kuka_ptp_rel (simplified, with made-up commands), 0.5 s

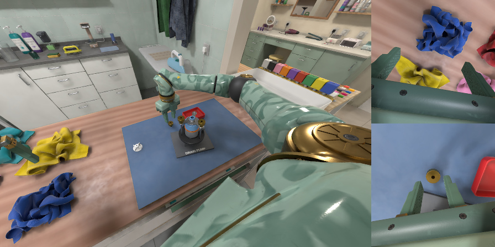R joints 81 45 -79 84 -136 107 -5, 545 -288 72, 0 0 -100, 15 -99 0, 37. L joints 108 41 -95 91 135 -112 87, 525 222 206, 0 0 -100, 0 100 0, 110. Torso joints 327. Base. Head -40 46. Camera 133 -51 514, 54 -44 -72, -64 -77 0

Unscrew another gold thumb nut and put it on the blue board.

R: PTP_REL {A1 5.42, A2 2.00, A3 6.67, A4 6.35, A5 -5.68, A6 17.13, A7 46.65}
